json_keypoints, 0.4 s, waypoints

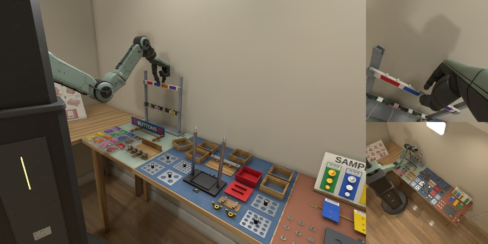R 247 -733 326, 1 -10 -99, 8 -99 10, 6, tips 20 38 149, 21 75 150, 8 50 86, -13 49 79. Base. Camera -827 -32 552, 72 -60 -36, -63 -78 4
{"arm": {"points": [245.2, -720.7, 445.2, 245.6, -720.3, 324.6, 247.7, -745.8, 327.2], "thumb": [19.5, 37.9, 148.7], "index": [21.3, 74.9, 149.8], "middle": [8.4, 50.5, 85.8], "ring": [-13.3, 48.7, 78.9]}, "base": [0.0, 0.0, 0.000]}

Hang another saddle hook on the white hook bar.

{"arm": {"points": [213.9, -681.4, 461.8, 214.6, -678.7, 341.2, 216.9, -704.4, 343.4], "thumb": [19.6, 37.7, 148.7], "index": [20.9, 75.2, 149.7], "middle": [8.3, 51.8, 88.8], "ring": [-13.3, 48.7, 79.9]}}
